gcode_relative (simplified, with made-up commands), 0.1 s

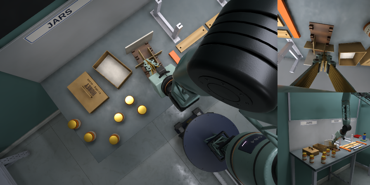R 746 158 120, 66 -6 -75, 9 100 -1, 1. Camera 577 350 1104, 8 -6 -99, -61 -80 0

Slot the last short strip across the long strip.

G91 G1 X0.1 Y0.0 Z-12.1 A0.0 B0.0 C0.0 S0.0
